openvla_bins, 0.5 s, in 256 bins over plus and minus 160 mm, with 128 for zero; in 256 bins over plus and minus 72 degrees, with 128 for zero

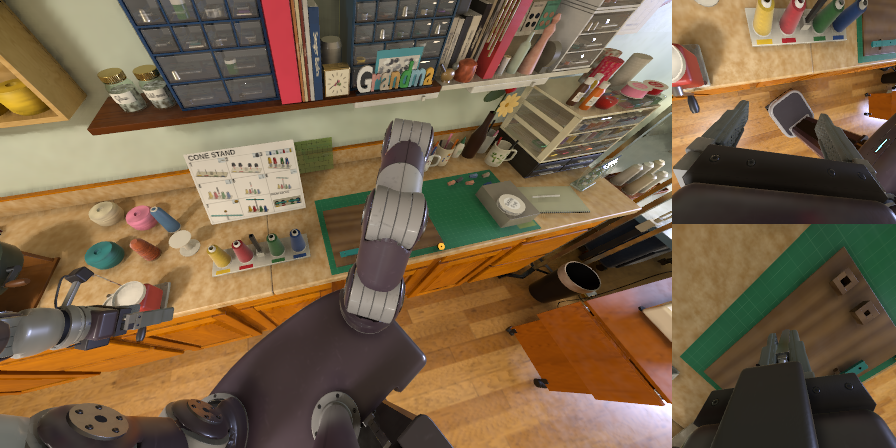R 208 -137 919, 8 30 95, 96 24 -16, 17. L -434 207 522, 25 21 95, 97 -2 -25, 94. Base. Head -38 56. Camera 827, 0 -56 -83

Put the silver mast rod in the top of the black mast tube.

49 139 83 128 121 125 0 128 128 128 128 128 128 255 128 128 128 128 128
